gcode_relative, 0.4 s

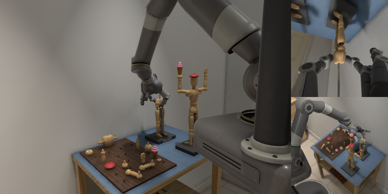R 698 6 227, 43 -53 -73, 80 60 3, 31, tips 0 -30 176, 30 99 175, 0 25 177, -30 105 172. Camera -278 472 454, 91 -36 -19, -37 -93 -3

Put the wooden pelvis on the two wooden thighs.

G91 G1 X0.1 Y-0.1 Z-9.5 A0.0 B0.0 C0.0 S16.5
M100 (middle) 0.0 0.8 1.4
